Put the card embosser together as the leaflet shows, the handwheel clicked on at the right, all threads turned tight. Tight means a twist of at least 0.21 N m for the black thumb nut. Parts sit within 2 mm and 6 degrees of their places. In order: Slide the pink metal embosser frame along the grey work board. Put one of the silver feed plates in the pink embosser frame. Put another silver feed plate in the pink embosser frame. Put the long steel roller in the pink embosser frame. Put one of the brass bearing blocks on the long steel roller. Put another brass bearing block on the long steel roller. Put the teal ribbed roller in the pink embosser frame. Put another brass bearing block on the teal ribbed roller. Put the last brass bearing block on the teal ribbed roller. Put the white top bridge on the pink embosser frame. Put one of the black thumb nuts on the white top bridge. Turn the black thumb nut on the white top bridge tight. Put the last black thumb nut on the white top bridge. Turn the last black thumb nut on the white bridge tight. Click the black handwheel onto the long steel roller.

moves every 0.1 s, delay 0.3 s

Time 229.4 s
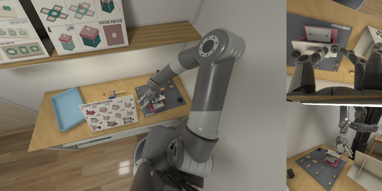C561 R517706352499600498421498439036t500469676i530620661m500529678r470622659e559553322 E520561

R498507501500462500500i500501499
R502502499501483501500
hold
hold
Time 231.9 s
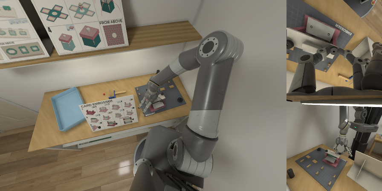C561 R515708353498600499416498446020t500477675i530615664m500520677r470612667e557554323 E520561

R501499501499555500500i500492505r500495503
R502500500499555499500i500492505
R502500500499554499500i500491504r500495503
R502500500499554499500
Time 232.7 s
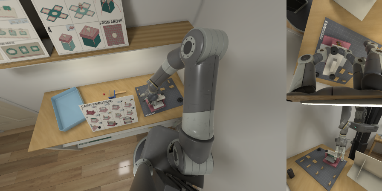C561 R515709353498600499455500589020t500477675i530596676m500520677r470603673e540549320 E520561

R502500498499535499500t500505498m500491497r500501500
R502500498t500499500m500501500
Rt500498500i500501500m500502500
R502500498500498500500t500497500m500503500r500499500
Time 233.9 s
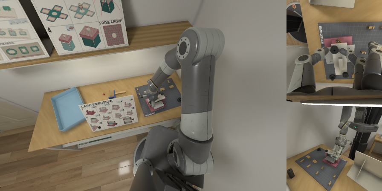C561 R516708353498600500466500594035t500470675i530610668m500528677r470607671e540549319 E520561

R501498500501446501500
R500499500501446501500r500505496
R500500500501446500500r500505496
R500500500501447500500
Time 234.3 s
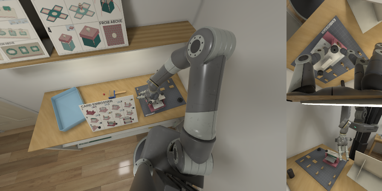C561 R516706353499600499404499527037t500469676i530623658m500529678r470620661e551550320 E520561

R500501500500448500500
R500503500500448500500
R497504505502447501500
R497507504501448501500t500499500
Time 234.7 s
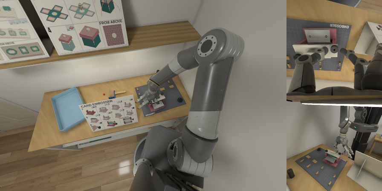C561 R516706353498600500410498456037t500469676i530624657m500529678r470624658e557552322 E520561

R499505500500462500500
R501501499500483500500
hold
hold
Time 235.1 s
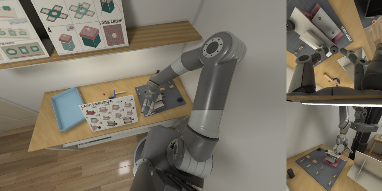C561 R516708352499600499470499405036t500469676i530624657m500529678r470623658e564557323 E520561

hold
R501500499
Rt500505500m500494500
R500500501
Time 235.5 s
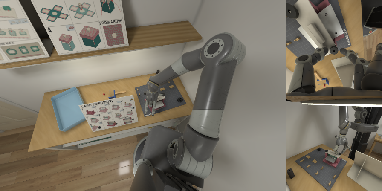C561 R516708353499600499484499401037t500469676i530624657m500529678r470623658e565558324 E520561

R500500501500501500500t500505500m500494500
R500500501t500505500m500494500
R500500500500501500500t500505500
Rt500501500m500497499r500501499
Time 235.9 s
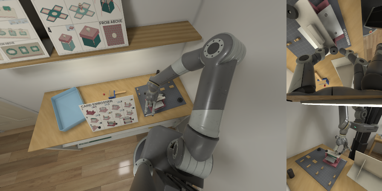C561 R516709353499600499484499401030t500472676i530624657m500525678r470623658e565558324 E520561

R500500500500506500500t500507497i500496503m500487495r500499501e502501500
R500500500500524500500t500513495i500493506m500478491r500496504
R500500500500541500500t500517493i500492506m500473488r500492506
R499499501499549500500t500515494i500492506r500491507
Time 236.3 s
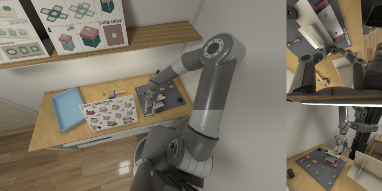C561 R516708353499600499481499402024t500475676i530624657m500523679r470623659e565558325 E520561

R500499501499552500500t500516494i500492506m500474489r500492506
R500499501499552499500i500492505r500492505
R500499501499552499500i500492505r500492505
R500499501500553500500i500492505r500492505
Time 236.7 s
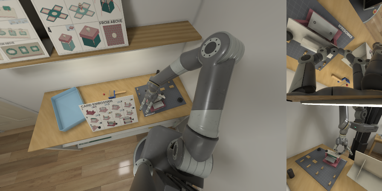C561 R516709353498600499434498425020t500477675i530616664m500521678r470616664e561556324 E520561

R501499501500553500500i500492505r500492505
R501499501499554499500i500492505r500493504
R501499501499555499500i500491504
R501499501499554500500
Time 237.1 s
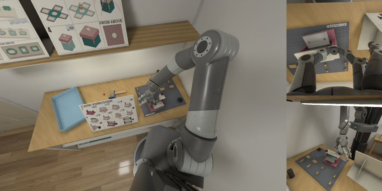C561 R515709353498600500400498506020t500477675i530606671m500521678r470605671e551552322 E520561

R501499501499554500500i500495502r500498501
R502499501499555499500
R502499500499555499500
R502499500499554499500
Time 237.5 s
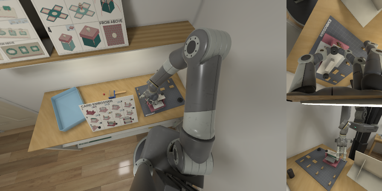C561 R515709353498600499430499571020t500477675i530596675m500521678r470600674e545550321 E520561

R502499500499553499500t500513495m500478491r500499500
R502499500500535500500t500506498m500490497
R502499499500513500500t500499500m500501500r500501500
Rt500498500m500502500
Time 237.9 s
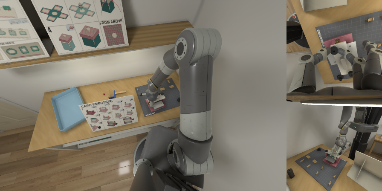C561 R515709353498600499516501599020t500477675i530595676m500520678r470598675e534549318 E520561

R501500499500497500500t500498500m500503500
R500500500500480500500t500497500m500504500
R500500500500460500500t500494500i500513494m500506500r500510494
R501499500501449500500i500517491r500513492e521502505
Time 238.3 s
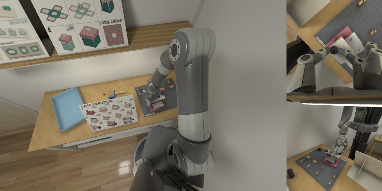C561 R515708353498600499538501593024t500475676i530594676m500522678r470599675e533548318 E520561

R501498499501446500500t500497500i500520488r500513491
R500497499500445500500i500516489r500512491
R499496500500446501500i500513490r500512490
R500496501501446501500i500509493r500511491
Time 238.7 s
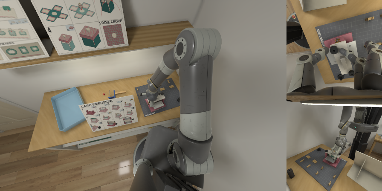C561 R516708353499600500487500599034t500470676i530604672m500527678r470606671e538549319 E520561

R501497500501446500500
R500498500501446500500i500503498r500504497
R500499500500446500500
R500500500500446500500
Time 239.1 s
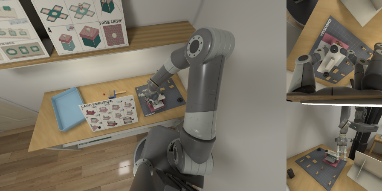C561 R516707353498600500417499555036t500469676i530622659m500529678r470621660e548550320 E520561

R500500500501447501500i500501499
R500501500501447501500i500502498
R500503500501448500500
R496504505501448501500
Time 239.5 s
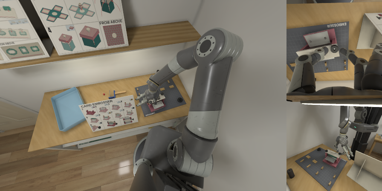C561 R515706353499600499406499465036t500469676i530623658m500529678r470625657e558553322 E520561

R494507507501447501500
R499506502500462501500
R501501498500484500500
hold
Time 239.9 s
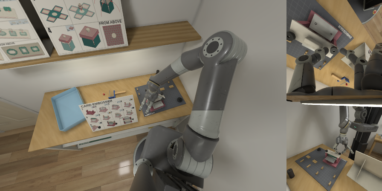C561 R516708353499600499460499408035t500470675i530623659m500529678r470625657e565558324 E520561

R499500500500500500500
hold
Rt500501500i500502498m500499500
Rt500504500m500495500
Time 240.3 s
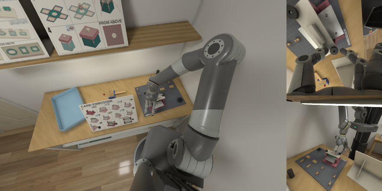C561 R515709353499600499484499401036t500470676i530623659m500529678r470625657e565559325 E520561

R498501501
R499501501500501500500t500504500m500495500
R500500500t500504500m500495500
R500499500500501500500t500504500m500499500
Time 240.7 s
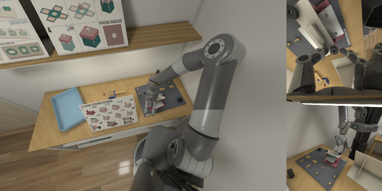C561 R515709353499600499484499401034t500470676i530622659m500527678r470625657e565559325 E520561

R500500500500501500500t500504501
R500500500500514500500t500503499i500502498m500493498r500499501
R500500500500534500500t500509497i500499501m500482494r500495505
R500500499499546500500t500514494i500495504m500473489r500493506
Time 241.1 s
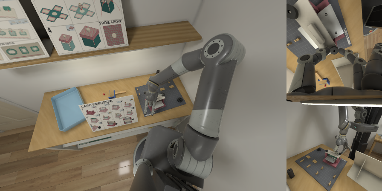C561 R515709353499600499482499402026t500475676i530622660m500524679r470625657e565559325 E520561

R500499500499551499500t500515494i500492506m500474489r500492506
R500499501499552499500t500517493i500491507m500474489r500491507e487494497
R500499500500552500500t500516494i500492506r500494505
R500499500500552500500i500492505r500497502
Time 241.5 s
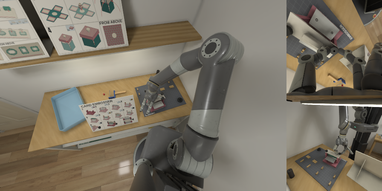C561 R515709353498600499435498424020t500477675i530618662m500520678r470618663e560556324 E520561

R500499500499553499500i500496503r500498501
R500499500499554499500i500497502
R500499500499554500500i500496502r500496502
R500499500499554500500i500499501r500495503
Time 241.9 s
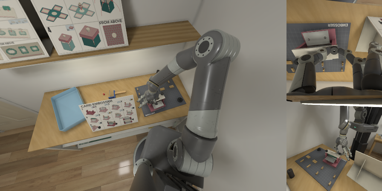C561 R515709353498600500401498485020t500477675i530609669m500520678r470609669e555554323 E520561

R500499500499554500500i500498501r500495503
R500499500499554499500i500497501r500495503
R500499500499554499500i500498501
R500499500499554499500i500497501r500498501
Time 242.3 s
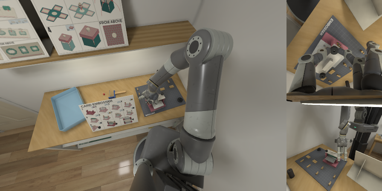C561 R515709353498600499430499571020t500477675i530606671m500520678r470605672e544551321 E520561

R500499500500554500500i500496502
R500499500500545500500t500510496i500497501m500484494
R500499500500523500500t500502499i500501499m500497499
Rt500499500i500503499m500501500r500501500
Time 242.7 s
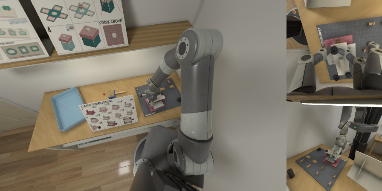C561 R515709353499600499496501600020t500477675i530603673m500520678r470601674e538549319 E520561

Rt500498500i500503499m500503500
R500499499500490500500t500497500m500504500
R500499499500470500500t500494500i500504498m500506500r500503498
R501500500500453500500i500512492m500506500r500508494
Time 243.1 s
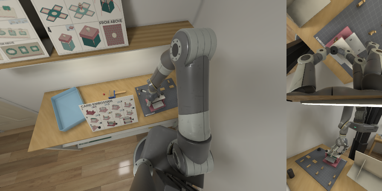C561 R515709353498600500537501593023t500475676i530602673m500521678r470601674e533549318 E520561

R501499500500447500500i500516489m500504500r500517488
R500497500501446500500i500514489r500516488
R500496500501445500500i500510492r500514489
R501496499500446500500i500506495r500508493e526503504
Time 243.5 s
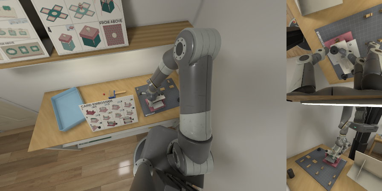C561 R515708353499600499486500599034t500470676i530610668m500528678r470606671e539549320 E520561

R501497500500446501500i500504497r500505496
R501498501501446501500r500503498
R500499500501447500500
R499499500501447500500i500502498
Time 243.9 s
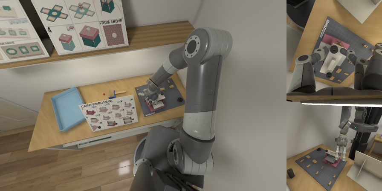C561 R515707353499600499423500564036t500469676i530623659m500529678r470622659e547550320 E520561

R500500500500447500500
R501501500500449500500
R500502500501449501500
R498502502501448501500
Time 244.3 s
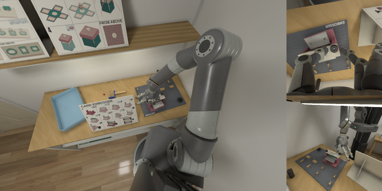C561 R515706353499600500403499475036t500469676i530623659m500529678r470625657e558553322 E520561

R494505507501446501500
R495508506501450501500
R499505500500470501500
R502500498500490500500
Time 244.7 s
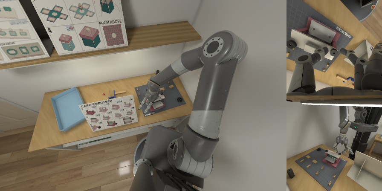C560 R516707353499600499440499420035t500470675i530623659m500529678r470625657e562556324 E520561

hold
R499500501
Rt500504500i500502498m500496500
Rm500497500
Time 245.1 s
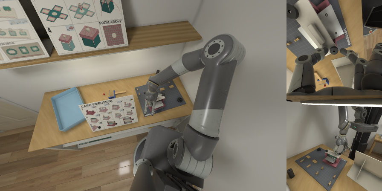C561 R515709353499600499485499401036t500469676i530623659m500529678r470625657e565559325 E520561

R501500499500501500500t500505499i500501499m500493498r500499501
Rt500502500i500502498m500497500r500500499
R500500500500501500500t500504500m500496500
Rm500502501r500501499
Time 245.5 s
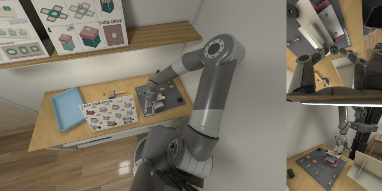C561 R515709353499600499484499401032t500471676i530622659m500526678r470625657e565559325 E520561

R500500500500505500500t500504500
R500500500500522500500t500503499m500494498r500503497
R500500499500540500500t500508497i500499501m500484495r500499501
R500500499499549500500t500514495i500495504m500475491r500495504e480490496
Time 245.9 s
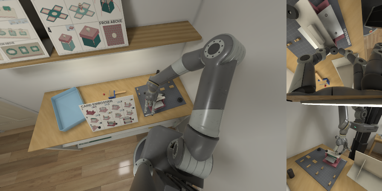C561 R515709353499600499483499401025t500474676i530621660m500523678r470621661e565559325 E520561

R500499500499551500500t500515494i500492506m500477490r500493506
R500499501499553499500t500516494i500491507m500476491r500492506
R501499501499554499500i500492506r500492506
R501499501500554500500i500492505r500493505
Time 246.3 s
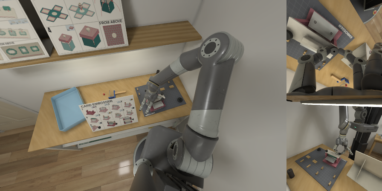C561 R515709353498600499436498423020t500477675i530620662m500521677r470619662e560556324 E520561

R501499501500554500500i500496502m500475490r500494504
R501499501499554499500i500498501r500497502
R501499501499554499500i500494503r500498501
R501499501499555499500i500493504r500498501
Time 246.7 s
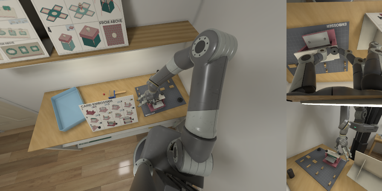C561 R515709353498600500400498506020t500478675i530608670m500521677r470609669e550552322 E520561

R502499500499555500500
R502499500499554500500i500495503r500497502
R502499500499554499500i500496502r500496502
R502499500499554499500
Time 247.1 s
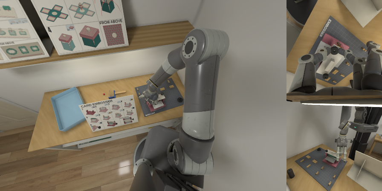C561 R515709353499600499430500571020t500478675i530603673m500521677r470606671e543550321 E520561

R502499500499553499500t500513496i500499500m500479492r500499500
R503499499499535499500t500505498i500501500m500491497r500502499
R503499499500513500500t500500499i500502499m500501500
Rt500499499m500502500
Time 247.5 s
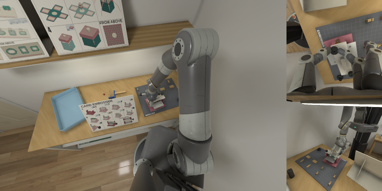C561 R515709353498600499506501600020t500478675i530598675m500521677r470602673e535549318 E520561

R502500499500497500500t500498499m500503500
R501500499500480500500t500497500m500504500
R500500499500460500500t500494500i500511494m500505500r500509494
R500499499500448500500t500495501i500516490m500505501r500513491
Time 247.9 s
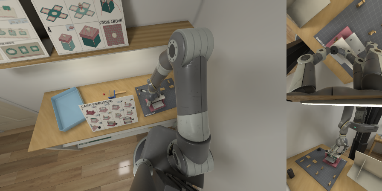C561 R515708353498600500538501593023t500475675i530599675m500522678r470604672e531548317 E520561

R501498500501445500500i500516490r500516488
R500497500501446500500i500512491m500502500r500512490
R500496500500446500500i500510491r500508493
R500496500500446500500i500505495r500505496
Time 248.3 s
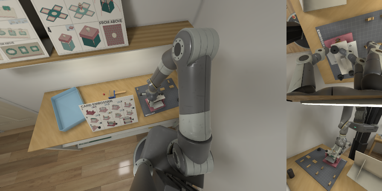C561 R515708353498600499486500599033t500471675i530608670m500527678r470611668e536549319 E520561

R501497500501446501500i500505496
R501498500501446501500
R500499500501446500500i500505496
R500500500500447500500i500505496
